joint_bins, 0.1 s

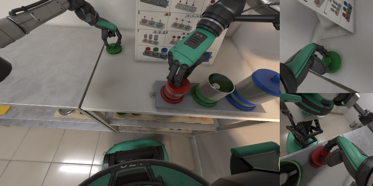R joints 101 70 -74 122 130 -89 -59, 350 -176 111, -10 -6 -99, -44 90 -1, 21, tips 15 25 124, 24 62 125, 6 60 124, -10 43 56, -22 42 51. L joints 100 22 -84 53 106 -60 -39, 691 57 28, 1 0 -100, -43 90 0, 39, tips 15 -20 124, 23 -74 125, 6 -74 125, -10 -40 66, -22 -39 60. Torso joints 152. Base. Camera 182 -11 353, 49 -10 -87, -14 -99 4

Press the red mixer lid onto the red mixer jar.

128 128 128 128 128 128 128 79 128 125 128 128 132 128 128 133 128 128 128 130 128 127 129 128 128 128 128 128 128 128 104 128 128 128 128 128 128 128 128 128 128 128 128 128 128 128 128 128 128 128
